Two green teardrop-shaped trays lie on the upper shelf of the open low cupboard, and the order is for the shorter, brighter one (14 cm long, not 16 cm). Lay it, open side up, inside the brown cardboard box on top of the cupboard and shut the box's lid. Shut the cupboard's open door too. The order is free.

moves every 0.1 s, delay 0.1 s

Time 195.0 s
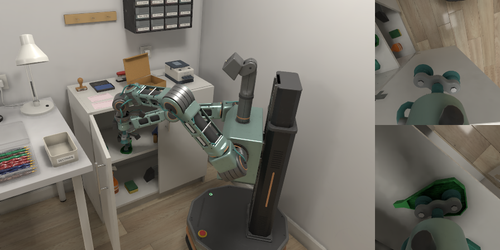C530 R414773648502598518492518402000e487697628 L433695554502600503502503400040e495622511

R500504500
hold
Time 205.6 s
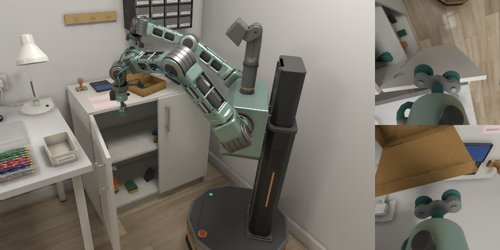C530 R416639698462587531436499423040e505608652 L433659554502600503502503400040e495586511

R510524490500500500500
R520512482498500497500
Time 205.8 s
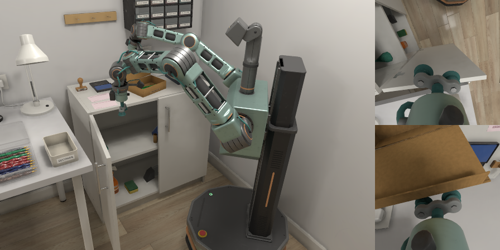C530 R417645697462587531436499423040e508605655 L433659554502600503502503400040e495586511

R526503477496499495500e520480509
R529499475494499493500
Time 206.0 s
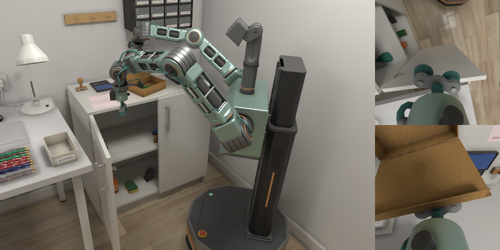C530 R421646693463588530436499423040e511602656 L433659554502600503502503400040e495586511

R530501475493500491500
R530504476492501490500
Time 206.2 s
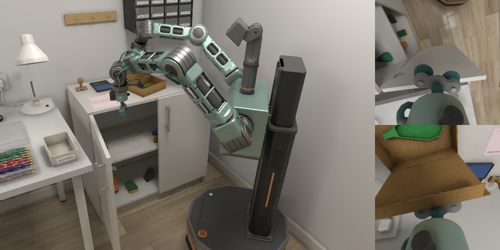C530 R427645688468591526437499423040e515598658 L433659554502600503502503400040e495586511

R529510476491500489500
R528515477491500489500
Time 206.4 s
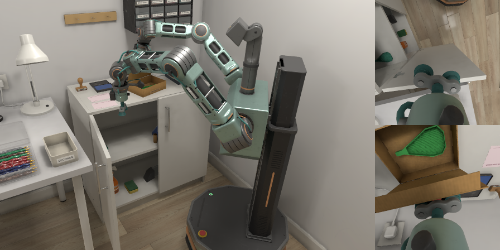C530 R433646683474594521436499423040e518595658 L433659554502600503502503400040e495586511

R526521479492500489500
R523525481492500490500
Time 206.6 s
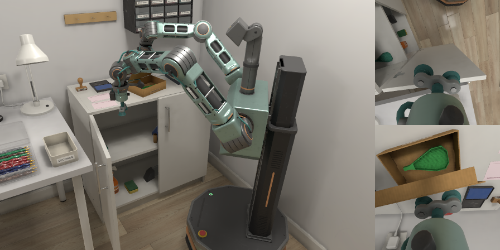C530 R440651677483598514436500423040e521594660 L433659554502600503502503400040e495586511

R520529484492500490500
R517531486492500491500
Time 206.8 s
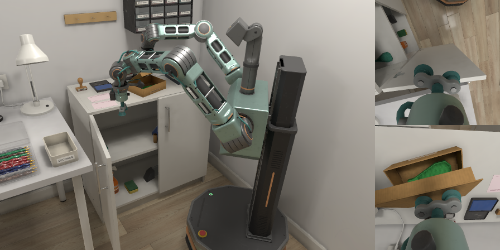C530 R445657674490599508436500423040e521595662 L433659554502600503502503400040e495586511

R513529490493501492500
R509525493494500493500
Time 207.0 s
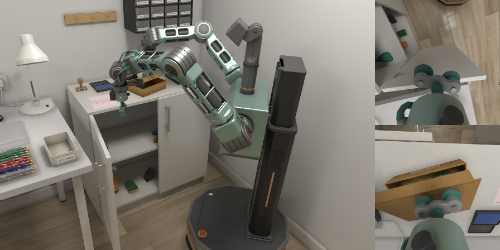C530 R447664671495600503436500423040e521597664 L433659554502600503502503400040e495586511

R505520495495500494500
R503515497496500495500
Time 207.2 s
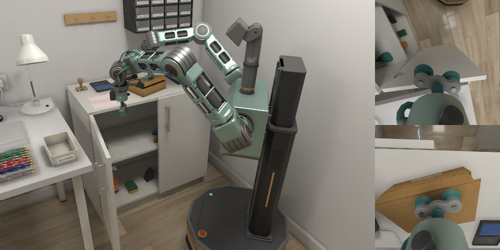C530 R449668670500600500436500423040e519599665 L433659554502600503502503400040e495586511

R502511499497500496500
R501508499498500497500
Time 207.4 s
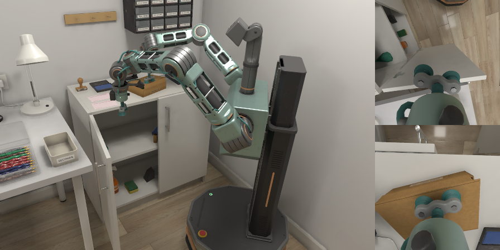C530 R449671670503600497436500423040e518600665 L433659554502600503502503400040e495586511

R501507500
R500505500
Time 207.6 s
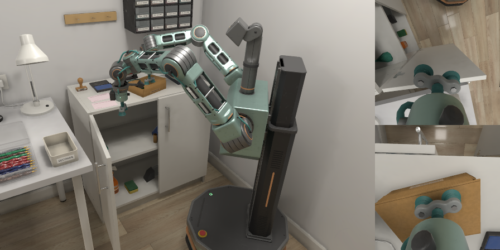C530 R449672670504600497436500423040e517601665 L433659554502600503502503400040e495586511

R500504500
R500504500
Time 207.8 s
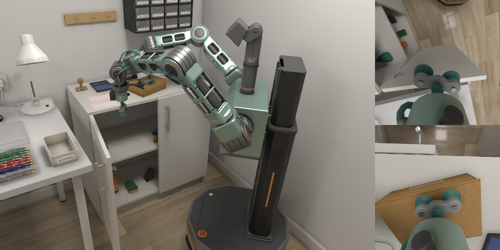C530 R449673670505600497436500423040e517601665 L433659554502600503502503400040e495586511

R501505500
R500504500
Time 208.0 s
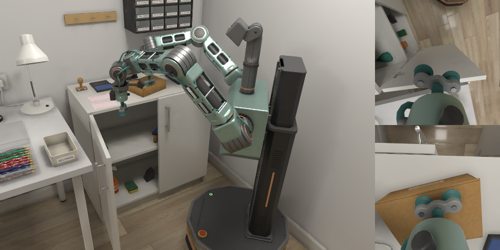C530 R449674670504600497436500423040e517602666 L433659554502600503502503400040e495586511

R500503500
R500503499
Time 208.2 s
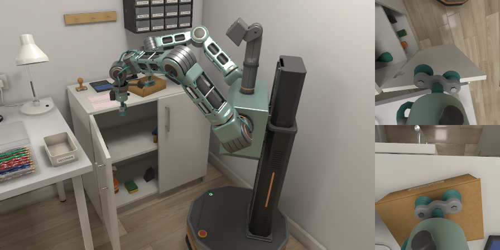C530 R449675670504600497436500423040e517602666 L433659554502600503502503400040e495586511

hold
hold
